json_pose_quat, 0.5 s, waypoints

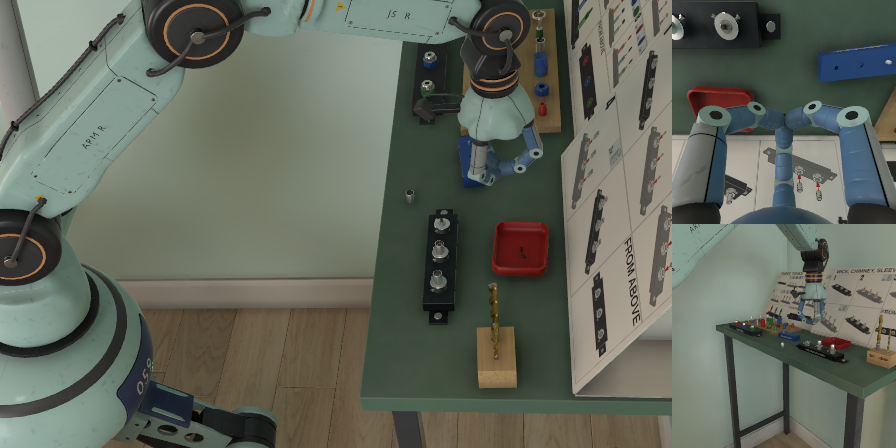R 560 169 66, 0 0 -100, 53 85 0, 1, tips 0 -9 132, 8 5 132, -6 4 132. Camera 552 -797 958, -16 70 -70, 99 8 -15
{"arm": {"position": [0.560, 0.169, 0.066], "rotation": [0.001, -0.278, -0.960, 0.000], "gripper": 0.001, "thumb": [0.000, -0.009, 0.132], "index": [0.008, 0.005, 0.132], "middle": [-0.006, 0.004, 0.132]}}

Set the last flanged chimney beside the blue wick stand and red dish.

{"arm": {"position": [0.590, 0.188, 0.020], "rotation": [-0.002, -0.279, -0.960, -0.002], "gripper": 0.005, "thumb": [0.000, 0.004, 0.122], "index": [-0.011, -0.007, 0.115], "middle": [0.011, -0.005, 0.117]}}
